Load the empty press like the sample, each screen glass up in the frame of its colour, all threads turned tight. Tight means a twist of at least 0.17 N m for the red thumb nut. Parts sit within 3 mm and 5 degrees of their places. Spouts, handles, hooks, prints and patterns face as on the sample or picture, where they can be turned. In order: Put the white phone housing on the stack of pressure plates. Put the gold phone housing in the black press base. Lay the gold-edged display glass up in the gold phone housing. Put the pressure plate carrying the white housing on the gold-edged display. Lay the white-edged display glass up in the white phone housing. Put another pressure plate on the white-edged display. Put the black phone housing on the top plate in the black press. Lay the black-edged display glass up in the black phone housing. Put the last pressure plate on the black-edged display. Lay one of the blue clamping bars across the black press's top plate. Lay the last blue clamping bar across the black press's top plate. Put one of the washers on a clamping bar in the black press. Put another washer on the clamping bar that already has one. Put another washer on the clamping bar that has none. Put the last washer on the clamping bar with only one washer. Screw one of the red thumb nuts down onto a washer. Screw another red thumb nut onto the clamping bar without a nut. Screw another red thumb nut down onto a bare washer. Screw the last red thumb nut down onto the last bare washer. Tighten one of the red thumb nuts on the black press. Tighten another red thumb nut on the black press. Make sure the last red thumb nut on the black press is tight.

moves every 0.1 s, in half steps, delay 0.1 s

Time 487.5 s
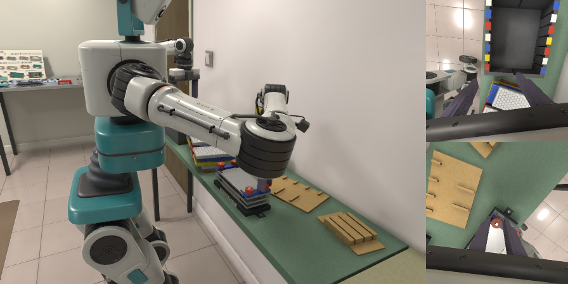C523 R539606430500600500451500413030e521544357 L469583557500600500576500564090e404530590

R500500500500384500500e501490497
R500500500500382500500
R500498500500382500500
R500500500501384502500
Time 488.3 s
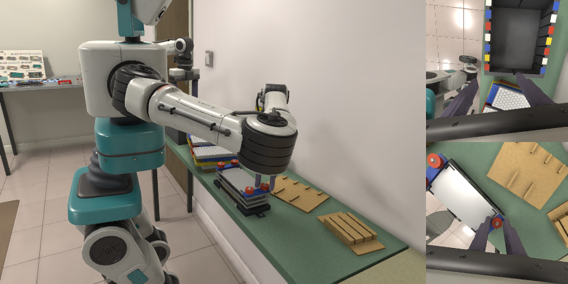C523 R539606430500600500595500468030e522542357 L469583557500600500576500564090e404530590

R500500500500434500487
R500500500500464500500
R500502500500486500500
hold
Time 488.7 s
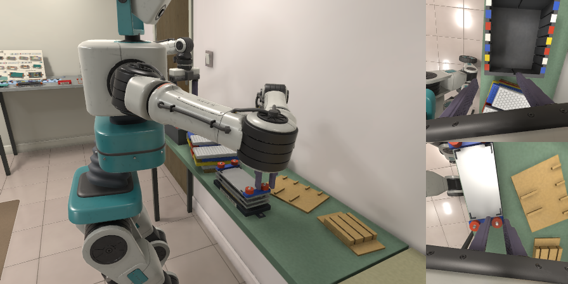C523 R539606430500600500598500518026e522541356 L469583557500600500576500564090e403529590

R500500500
hold
hold
R500500500500500500490
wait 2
R500500500500522500500
R500500500500544500500
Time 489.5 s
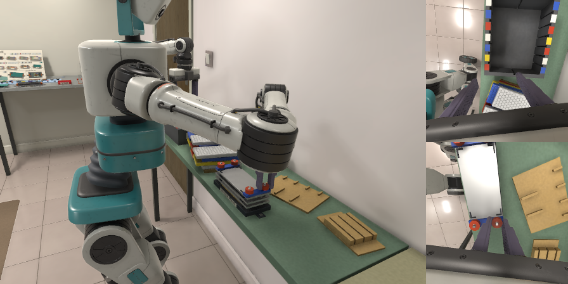C523 R539606430500600500598500517024e522541356 L469583557500600500576500564090e403529590

R500500500500560500500
R500500500500570500500
R500500500500574500500
R500500500500576500500
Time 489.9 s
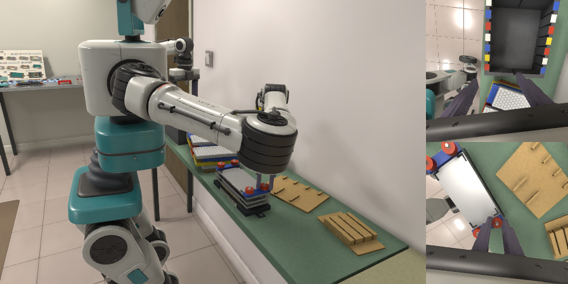C523 R539606430500600500596500471024e522542357 L469583557500600500576500564090e403529590

R500500500500576500500e499498496
R500500500500574500500
R500500500500566500500
R500500500500554500500
